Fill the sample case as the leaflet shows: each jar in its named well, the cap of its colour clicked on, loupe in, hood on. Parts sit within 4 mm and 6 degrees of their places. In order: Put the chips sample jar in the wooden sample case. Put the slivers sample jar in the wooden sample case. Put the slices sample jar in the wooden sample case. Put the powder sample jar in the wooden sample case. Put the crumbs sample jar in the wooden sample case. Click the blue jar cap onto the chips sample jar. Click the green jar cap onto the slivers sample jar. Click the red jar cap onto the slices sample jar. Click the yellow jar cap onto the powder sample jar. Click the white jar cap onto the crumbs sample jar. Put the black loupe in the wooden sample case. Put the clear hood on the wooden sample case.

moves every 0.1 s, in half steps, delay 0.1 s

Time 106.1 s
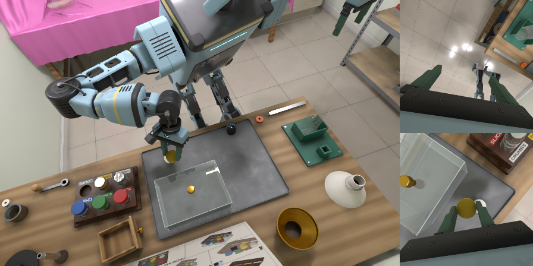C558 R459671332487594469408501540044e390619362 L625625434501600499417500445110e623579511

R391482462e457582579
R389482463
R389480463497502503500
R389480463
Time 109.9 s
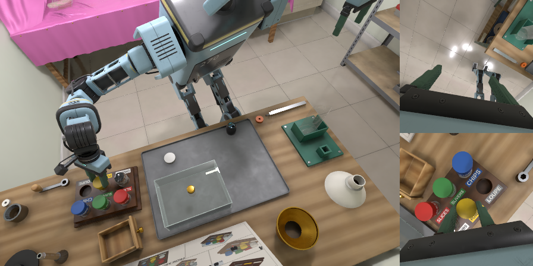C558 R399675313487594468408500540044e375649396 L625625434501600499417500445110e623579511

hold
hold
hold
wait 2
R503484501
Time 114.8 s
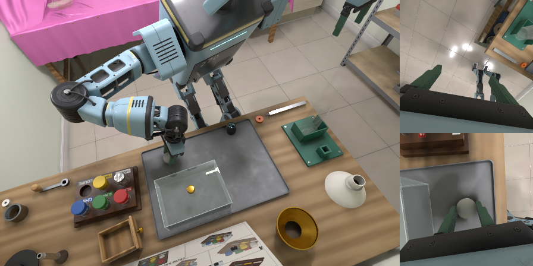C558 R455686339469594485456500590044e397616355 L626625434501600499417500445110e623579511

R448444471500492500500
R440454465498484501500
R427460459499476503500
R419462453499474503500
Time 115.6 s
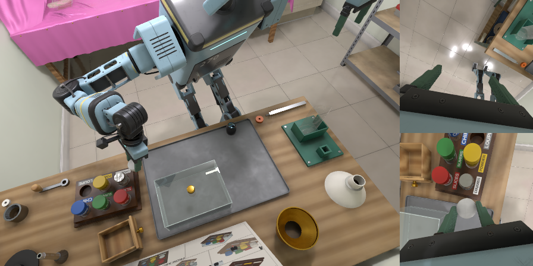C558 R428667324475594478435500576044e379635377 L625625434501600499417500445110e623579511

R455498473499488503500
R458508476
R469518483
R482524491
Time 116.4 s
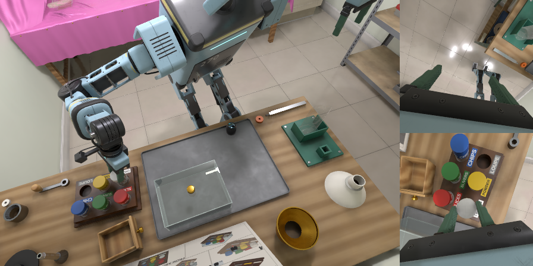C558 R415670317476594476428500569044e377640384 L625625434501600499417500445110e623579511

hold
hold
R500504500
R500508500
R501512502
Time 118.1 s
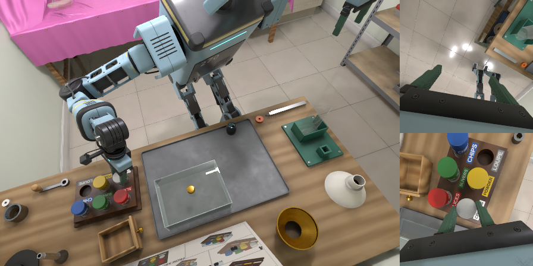C558 R415675317476594474428501569044e377642385 L626625434501600499417500445110e623579511

R501498502
hold
hold
hold
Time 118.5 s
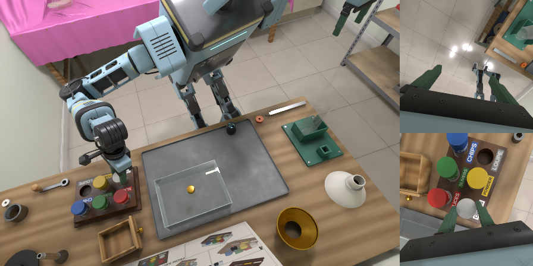C558 R415675317477594475428500569044e377642385 L626625434501600499417500445110e623579511

R500500500500500500512
hold
hold
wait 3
R505486503
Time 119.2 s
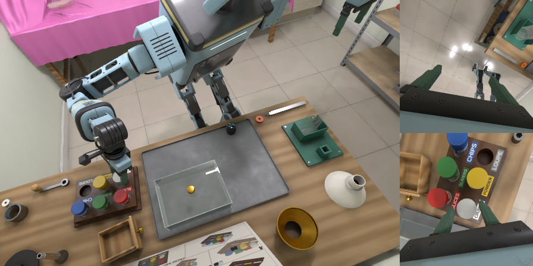C558 R415675317477594475428500569056e377642385 L625625434501600499417500445110e623579511

R515472506
R537468517
R558476529502500499500
R576488538507500496500
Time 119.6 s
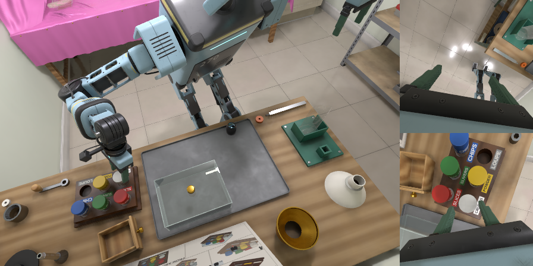C558 R419670319477594475428500569056e377640383 L625625434501600499417500445110e623579511

R588496543510500492500
R593500547510500491500
R598500550510500491496
R599502552510500492500
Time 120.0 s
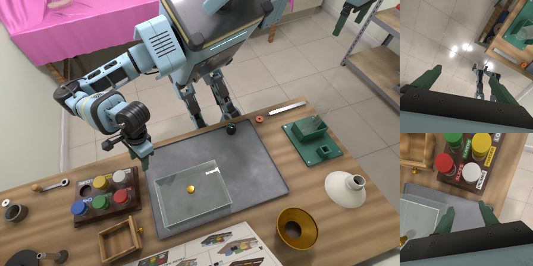C558 R437668328480596480428500569056e381633374 L625625434501600500417500445110e623579511

R601502551508500493500
R601500551508500491500
R599500552510500491500e560434440
R599502552510500491500
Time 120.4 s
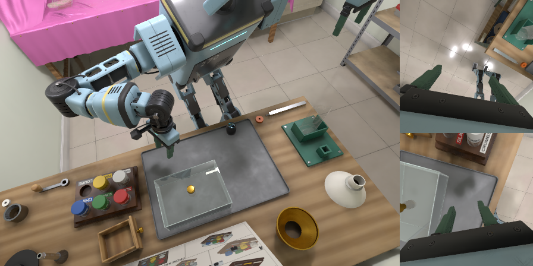C558 R458668339485598485428500569052e390618361 L625625434501600500417500445110e623579511

R601502551508500493500
R601500551508500493500
R601500551508500491500
R600500549510500491500e601460461
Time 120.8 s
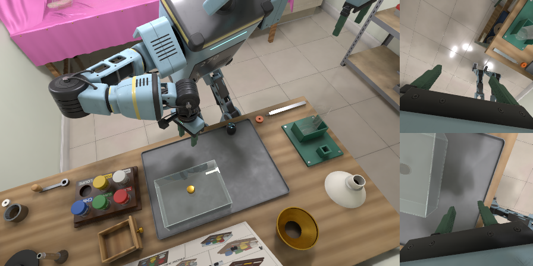C558 R479668349489599490428499569052e408603349 L625625434501600500417500445110e623579511

R600500549510500491500e600470465
R596500549510500491500e596478473
R591500546511500488500
R576504538510500491500
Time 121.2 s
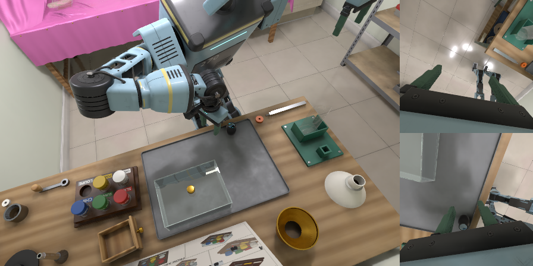C558 R499668360495600495428499569052e430595342 L625625434501600500417500445110e623579511

R562508530
R555518526503500495500
R547526520e556510492
R530530515e538528488
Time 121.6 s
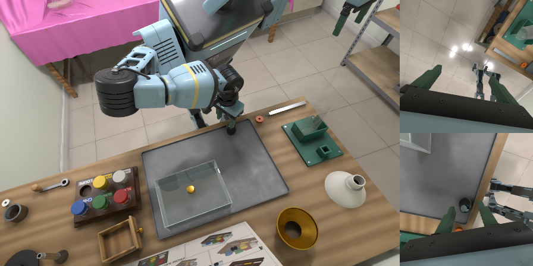C558 R513670367499600499428500569052e446593340 L625625434501600500417500445110e623579511

R517528507e521536487
R508522504e511532490
R503512501e503514495
R500506500
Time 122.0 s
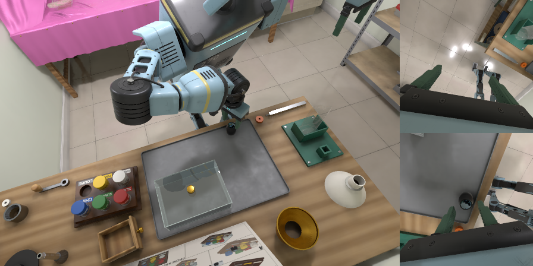C558 R518676369500600500428500569052e452599338 L625625434501600499417500445110e623579511

hold
hold
hold
R503512501
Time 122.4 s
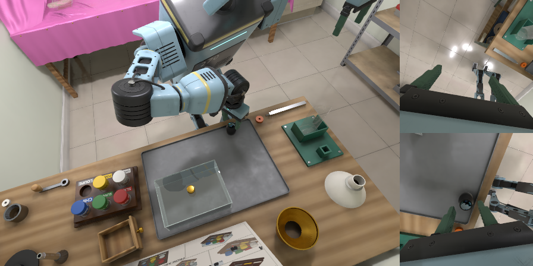C558 R518677369500600500428500569052e452600337 L625625434501600499417500445110e623579511

R504524501
R504528501501500502500
R502524499
R500514500
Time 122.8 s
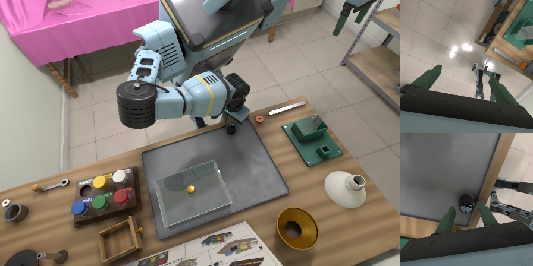C558 R519682370499600500428499569052e454602337 L626625434501600499417500445110e623579511

hold
hold
R500500500500500500468
hold
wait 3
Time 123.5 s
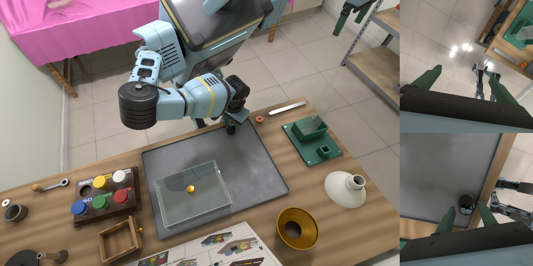C558 R519683370499600500428499569052e454602337 L625625434501600499417500445110e623579511

hold
hold
hold
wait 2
R495484497499500498500
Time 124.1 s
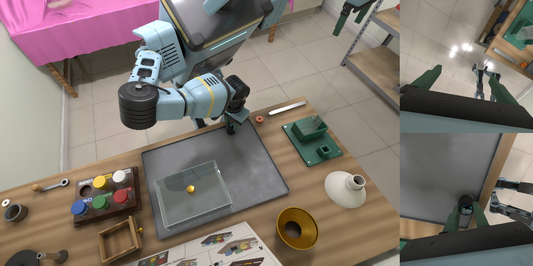C558 R519683370499600500428499569030e454602337 L625625434501600499417500445110e623579511

R485468494
R465458484
R443456474e416492508
R423458464e391504515
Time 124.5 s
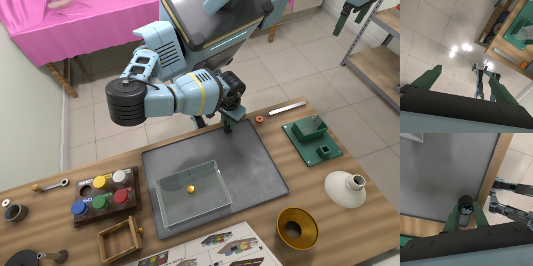C558 R514676367500600500428500569030e448599338 L626625434500600499417500445110e623579511

R409464460
R404466458
R402466458498498501500
R403466456
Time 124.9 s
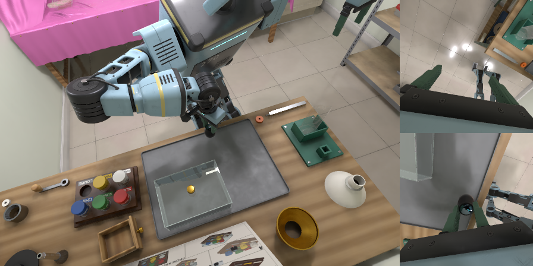C558 R494668359501600500428500569030e422601343 L625625434501600499417500445110e623579511

R402468457
R401472455
R401474455
R401476455
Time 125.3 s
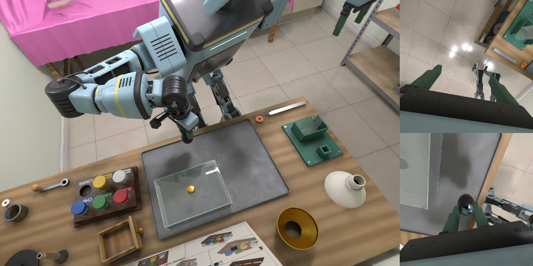C558 R473661349501600500427501569030e398610355 L625625434500600499417500445110e623579511

R399478455
R398482453499500503500
R398486453
R396488452e468544549
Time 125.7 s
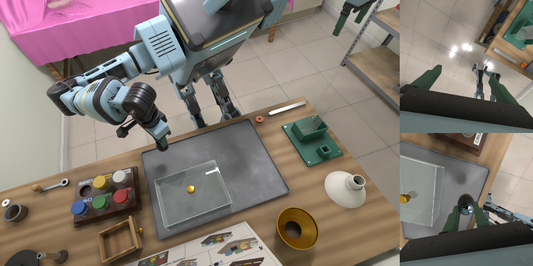C558 R452657340501600500427501569030e385624368 L625625434501600499417500445110e623579511

R396490452
R397494454499502503500
R396496452e485516532
R396498452e485502530
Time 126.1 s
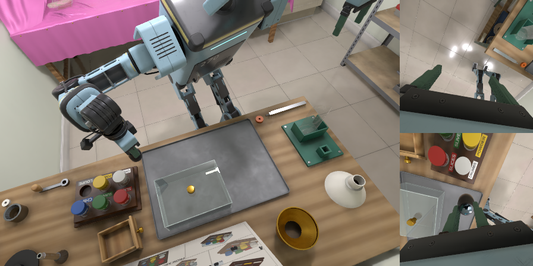C558 R430655330501600501428501569030e379633377 L625625434501600499417500445110e623579511

R394502453e487496525
R397504454497500503500e490496520
R398506453e492490515
R408510457e496486506
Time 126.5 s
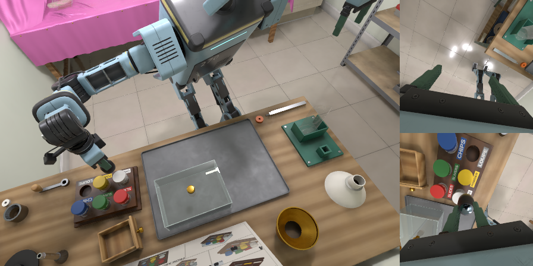C558 R408656321501600500428501569030e376633383 L625625434501600499417500445110e623579511

R418514462
R433516469
R448516475
R455524479
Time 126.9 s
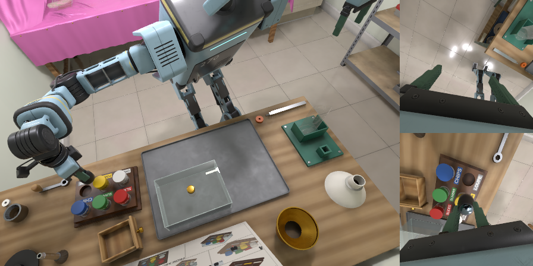C558 R392659314501600500428501569030e376632384 L625625434501600499417500445110e623579511

R460530480
R465536484
R473542488
R482540491
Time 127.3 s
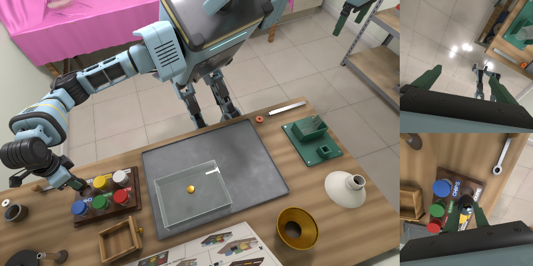C558 R384666310501600500428500569030e376632384 L625625434501600499417500445110e623579511

R490534495
R496524499
R500514500
hold
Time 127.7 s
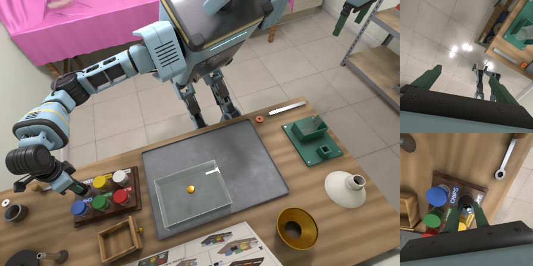C558 R382673309500600500428500569030e376633384 L625625434501600499417500445110e623579511

R500500500
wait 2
R500504500
R502510499
R502514499
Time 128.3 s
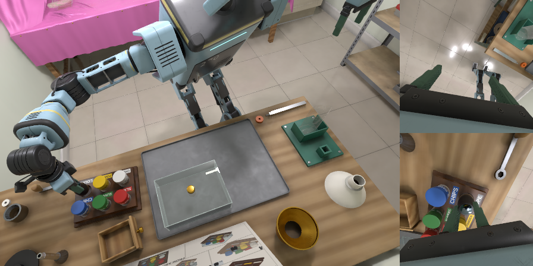C558 R382673309500600500428500569030e376633385 L625625434501600499417500445110e623579511

R501516502
R499520503
R500522500
R500520500
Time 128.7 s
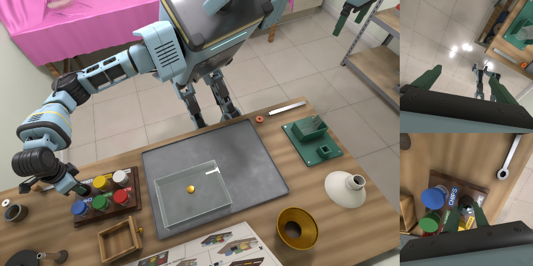C558 R382677309500600500428500569030e375634385 L625625434501600499417500445110e623579511

R500516500
hold
R500502500
hold
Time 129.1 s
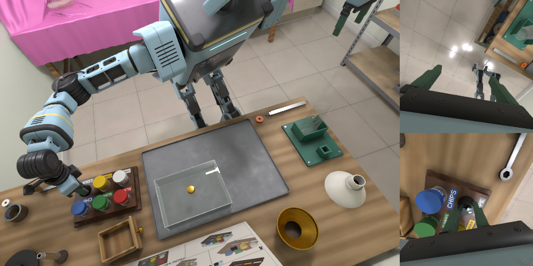C558 R382680309500600500428500569030e375634386 L625625434501600499417500445110e623579511

hold
R500500500500500500521
hold
hold
hold
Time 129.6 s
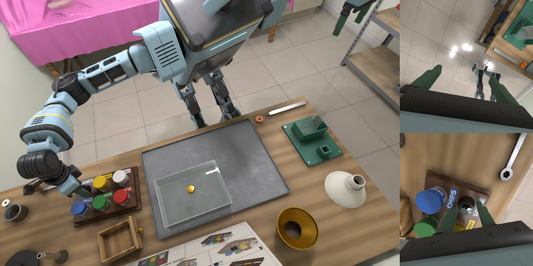C558 R382681309500600500428500569051e375634386 L625625434501600499417500445110e623579511

hold
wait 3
R502484499
R510466499
R530452496
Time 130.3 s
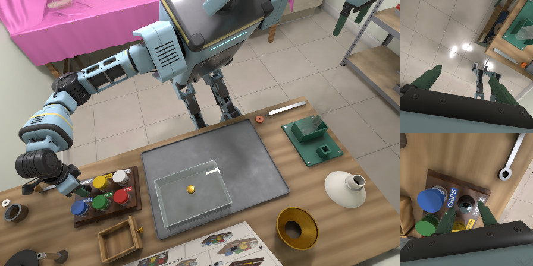C558 R382678309500600500428500569051e375634386 L625625434501600499417500445110e623579511

R551448496e505482484
R568454495499498503500
R580468495496496506500
R592478493492494509500
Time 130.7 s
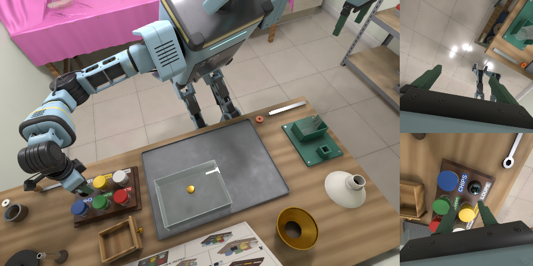C558 R394668308499600499427500568051e376631382 L625625434501600499417500445110e623579511

R601482492490492509492
R604484491490492508500
R606484490492494507500
R607486492492494507500
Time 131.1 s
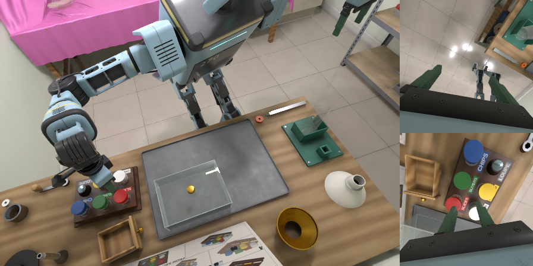C558 R415664306492599491424500565043e379629376 L625625434501600500417500445110e623579511

R607486492491494505500
R607484492491494505500
R607484492494494506500
R607484492494494506500
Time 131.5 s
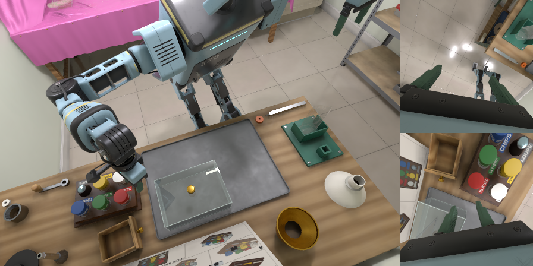C558 R438661305487598484421500561043e387622365 L625625434501600500417500445110e623579511

R607486492491494505500e562472440
R604486491489494506500e566472445
R596488492490494508500e568470450
R582488492489494506500e564476458
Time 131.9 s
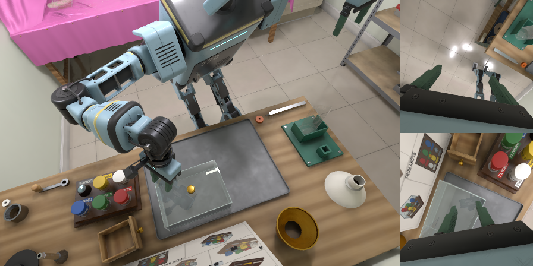C558 R461657303483596477418500558043e400615352 L625625434501600500417500445110e623579511

R566496495493494504500e553486468
R558508496
R551522496
R537526498
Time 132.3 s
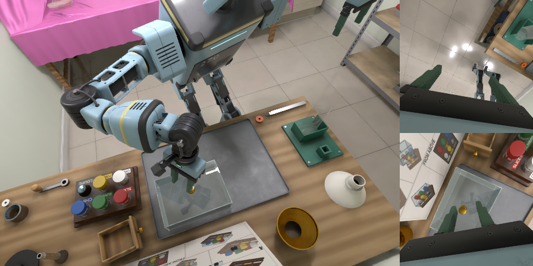C558 R475658302481594472417500555043e413611345 L625625434501600500417500445110e623579511

R521528499
R506522500
R502514499
hold
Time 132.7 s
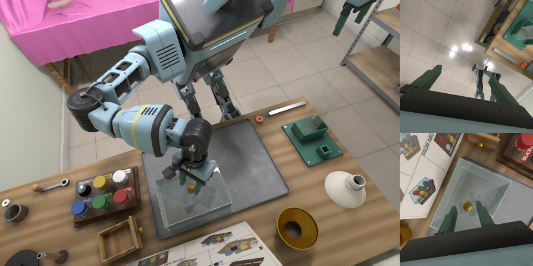C558 R479663302481594472417500555043e417611343 L625625434501600499417500445110e623579511

hold
hold
R498516501498500501500
R498532501
R498538501
